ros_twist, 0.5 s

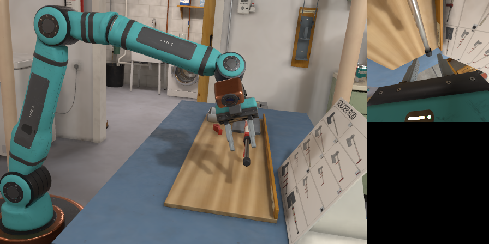R 830 -89 942, 30 -48 -82, 95 6 31, 46. Camera 880 -1003 1264, -22 93 -29, 97 25 6

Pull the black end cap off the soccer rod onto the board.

twist: {linear: {x: 0.021, y: -0.020, z: -0.050}, angular: {x: 0.00, y: 0.00, z: 0.00}}
gripper: {position: 0.047}
